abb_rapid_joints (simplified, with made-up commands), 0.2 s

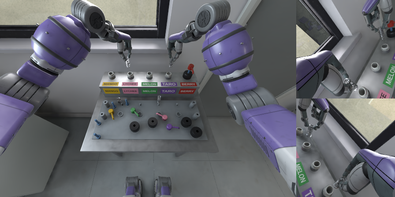R joints 78 22 -28 89 44 -87 2, 621 -120 243, 3 2 -100, 87 50 3, 6, tips 15 31 124, 16 60 125, 7 45 63, -10 42 56. L joints 88 31 -47 89 55 -76 12, 621 105 244, 4 -2 -100, -86 50 -4, 7, tips 15 -30 124, 16 -60 126, 7 -44 64, -10 -42 57. Torso joints 434. Base. Head 0 55. Camera 157 0 546, 57 0 -82, 0 -100 0
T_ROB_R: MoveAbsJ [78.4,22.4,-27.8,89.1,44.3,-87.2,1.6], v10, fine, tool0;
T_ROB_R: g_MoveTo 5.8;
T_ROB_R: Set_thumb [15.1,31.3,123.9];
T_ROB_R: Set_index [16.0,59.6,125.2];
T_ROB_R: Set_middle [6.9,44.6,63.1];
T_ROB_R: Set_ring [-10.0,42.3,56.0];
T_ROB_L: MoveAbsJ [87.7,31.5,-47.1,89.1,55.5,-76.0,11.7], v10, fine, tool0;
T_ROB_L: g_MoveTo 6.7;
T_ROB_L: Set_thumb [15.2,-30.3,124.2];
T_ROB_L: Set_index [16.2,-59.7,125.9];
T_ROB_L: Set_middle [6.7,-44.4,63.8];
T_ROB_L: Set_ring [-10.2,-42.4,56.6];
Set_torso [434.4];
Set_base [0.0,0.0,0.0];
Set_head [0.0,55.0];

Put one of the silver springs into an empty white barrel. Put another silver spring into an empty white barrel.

T_ROB_R: MoveAbsJ [78.1,22.5,-27.8,89.2,44.2,-87.0,1.6], v10, fine, tool0;
T_ROB_R: g_MoveTo 0.0;
T_ROB_R: Set_thumb [16.2,43.5,120.2];
T_ROB_R: Set_index [17.8,47.7,121.1];
T_ROB_R: Set_middle [6.8,44.7,63.1];
T_ROB_R: Set_ring [-10.0,41.5,56.7];
T_ROB_L: MoveAbsJ [87.5,31.4,-47.2,89.2,55.3,-75.9,11.7], v10, fine, tool0;
T_ROB_L: g_MoveTo 0.0;
T_ROB_L: Set_thumb [16.0,-35.8,122.9];
T_ROB_L: Set_index [16.9,-54.2,124.4];
T_ROB_L: Set_middle [6.7,-44.1,64.7];
T_ROB_L: Set_ring [-10.2,-42.0,57.5];
Set_base [-0.1,0.2,0.0];
Set_head [-0.1,55.0];
